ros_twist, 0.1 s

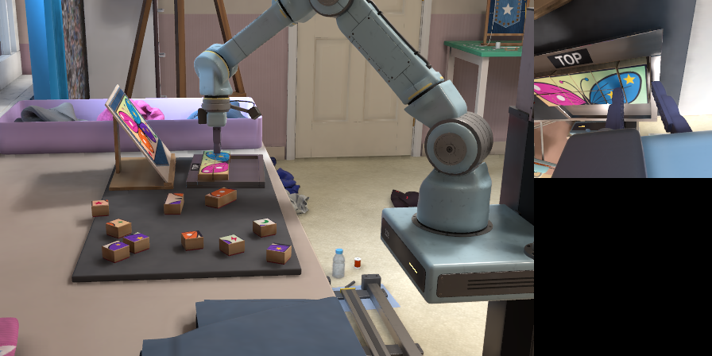R 541 -274 55, 0 14 -99, -9 -99 -14, 36. Camera 625 1346 482, -12 -95 -30, -99 12 1

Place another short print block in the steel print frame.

twist: {linear: {x: 0.024, y: 0.053, z: 0.078}, angular: {x: 0.00, y: -0.04, z: 0.09}}
gripper: {position: 0.044}
